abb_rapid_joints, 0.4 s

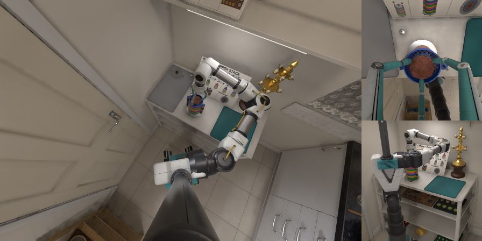R joints 90 53 -78 102 -89 101 31, 489 -209 183, 0 0 -100, -95 -31 0, 69, tips 0 -39 199, 36 20 199, -36 21 199. Torso joints 378. Base. Camera 50 -18 1015, 33 -5 -94, -17 -99 0
MoveAbsJ [90.1,53.1,-77.8,102.4,-88.7,101.2,31.3], vmax, fine, tool0;
g_MoveTo 68.8;
Set_thumb [0.0,-39.4,199.0];
Set_index [35.9,20.4,199.3];
Set_middle [-36.3,20.5,199.1];
Set_torso [377.9];
Set_base [0.0,0.0,0.0];

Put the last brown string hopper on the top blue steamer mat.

MoveAbsJ [89.9,53.2,-77.9,102.6,-88.9,100.9,31.4], vmax, fine, tool0;
g_MoveTo 72.7;
Set_thumb [0.0,-40.9,198.9];
Set_index [38.0,21.4,199.5];
Set_middle [-37.6,21.2,199.2];
Set_base [0.0,-0.2,0.0];
